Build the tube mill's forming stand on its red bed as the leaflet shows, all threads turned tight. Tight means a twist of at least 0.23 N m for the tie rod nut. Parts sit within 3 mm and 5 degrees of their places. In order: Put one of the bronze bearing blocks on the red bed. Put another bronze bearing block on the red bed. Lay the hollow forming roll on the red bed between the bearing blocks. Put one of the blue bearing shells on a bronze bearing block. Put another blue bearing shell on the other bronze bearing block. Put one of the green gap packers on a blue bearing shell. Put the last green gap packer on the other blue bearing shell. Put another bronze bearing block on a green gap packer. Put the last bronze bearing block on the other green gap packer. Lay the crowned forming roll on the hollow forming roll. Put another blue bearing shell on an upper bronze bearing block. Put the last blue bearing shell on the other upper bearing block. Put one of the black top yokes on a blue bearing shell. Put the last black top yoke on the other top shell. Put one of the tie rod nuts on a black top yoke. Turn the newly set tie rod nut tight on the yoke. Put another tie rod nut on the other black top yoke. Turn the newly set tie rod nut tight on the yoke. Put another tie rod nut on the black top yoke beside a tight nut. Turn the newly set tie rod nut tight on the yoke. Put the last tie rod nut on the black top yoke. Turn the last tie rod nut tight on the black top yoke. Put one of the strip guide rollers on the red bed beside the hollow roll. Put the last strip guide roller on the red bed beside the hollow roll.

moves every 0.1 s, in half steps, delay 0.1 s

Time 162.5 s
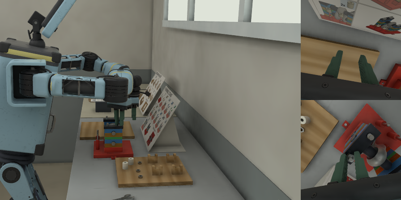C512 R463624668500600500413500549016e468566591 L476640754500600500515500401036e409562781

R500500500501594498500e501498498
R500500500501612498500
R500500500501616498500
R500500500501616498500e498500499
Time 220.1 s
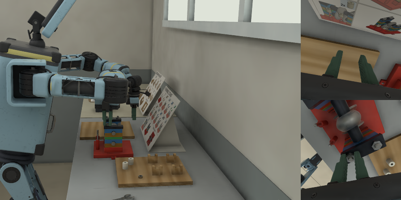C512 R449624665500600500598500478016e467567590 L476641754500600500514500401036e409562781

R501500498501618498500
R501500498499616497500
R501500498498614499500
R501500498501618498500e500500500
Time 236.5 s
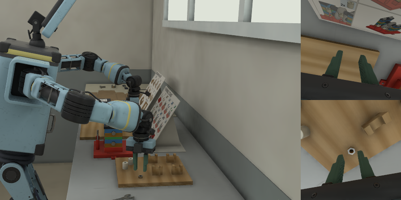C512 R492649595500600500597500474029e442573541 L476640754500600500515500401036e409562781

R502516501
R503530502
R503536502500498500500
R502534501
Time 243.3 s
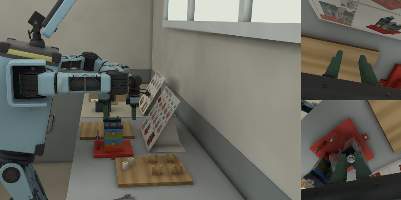C512 R444623696500600500533500594016e466565622 L476640754500600500515500401036e409562781

R503502499501618498500e500500500
R503502499500616500500
R503502499500614500500
R504502498501618498500e501500498
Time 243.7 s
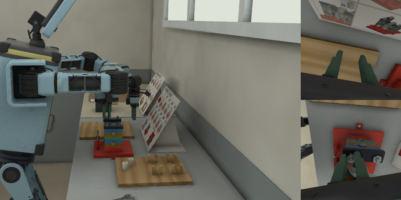C512 R444623696500600500594500535016e466565622 L476640754500600500515500401036e409562781

R504502498501618498500
R502502497501618498500
R502502497501616498500e500500500
R502502497500616500500
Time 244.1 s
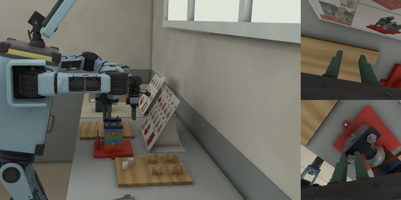C512 R445623696500600500586500448016e466566622 L476641754500600500515500401036e409562781

R502502497500618500500
R502502497501614498500e500500500
R499502497501612498500
R499502497501612498500
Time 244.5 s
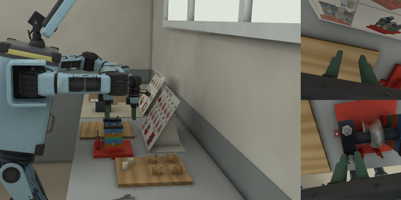C512 R445623696500600500515500401016e466566622 L476640754500600500515500401036e409562781

R499502497500610500500e500500500
R499502497500604500512
R501502498501568498500
R500502500501526498500
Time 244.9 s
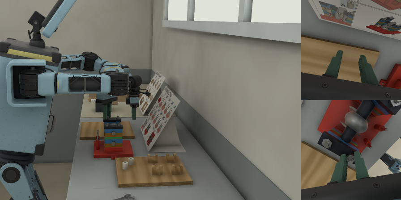C512 R445623696500600500437500422023e466566621 L476640754500600500515500401036e409562781

R499500502500504500500
R499500502500496500500
R500500500500462500500
R500500500499418502500
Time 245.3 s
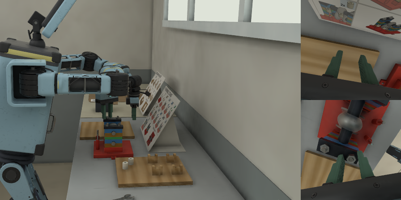C512 R445624696500600500429500429028e466566621 L476640754500600500515500401036e409562781

R500500500499392502500e499494502
R502500501499386502500
R501500503500384500500
R499502502499382502500
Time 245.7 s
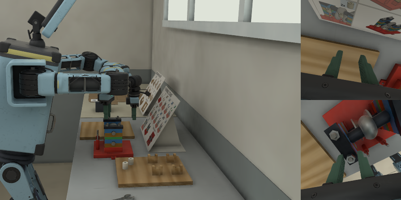C512 R445623696500600500494500400028e466566621 L476640754500600500515500401036e409562781

R500500500499384502500e501494503
R500500500499384502500
R497500501500384500500
R497500501500384500500
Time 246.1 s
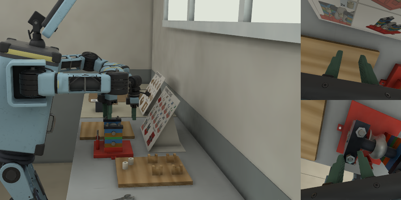C512 R445624696500600500574500433028e466565622 L476641754500600500514500401036e409562781

R500502500497384501500e499496502
R500502500497384501500
R500500500499382502500
R498500499499384502500e501498498
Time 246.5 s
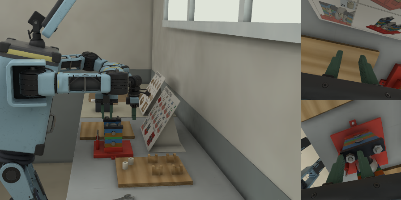C512 R445624696500600500599500516028e466565622 L476640754500600500515500401036e409562781

R500500500500384500500
R500500500500384500500
R500500500499384502500e500496500
R501500498499382502500
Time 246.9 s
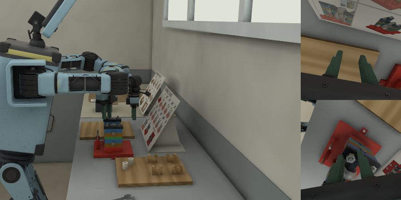C512 R445624696500600500550500587028e466565622 L476641754500600500515500401036e409562781

R501500498500384500500
R500502500500386500500
R500500500499384502500e499496502
R500500500497384501500
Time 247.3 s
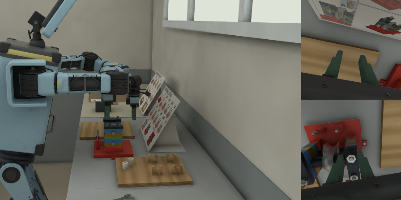C512 R445624696500600500464500593028e466565622 L476640754500600500515500401036e409562781

R500500500500392500500
R500502500499404502479
R502500501500438500500
R500500500500474500500
